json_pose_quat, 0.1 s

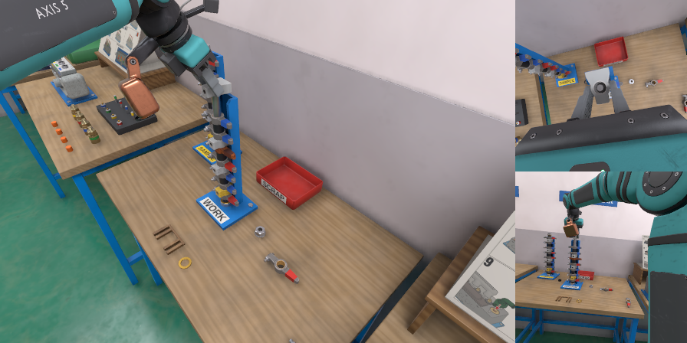R 653 447 373, 49 5 -87, 10 -99 0, 31. Base. Camera 406 -83 633, 43 63 -65, 82 -57 0
{"arm": {"position": [0.653, 0.447, 0.373], "rotation": [0.013, -0.965, -0.050, -0.257], "gripper": 0.031}, "base": [0.000, 0.000, 0.000]}

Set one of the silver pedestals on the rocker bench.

{"arm": {"position": [0.649, 0.425, 0.405], "rotation": [0.012, -0.965, -0.049, -0.258], "gripper": 0.021}}
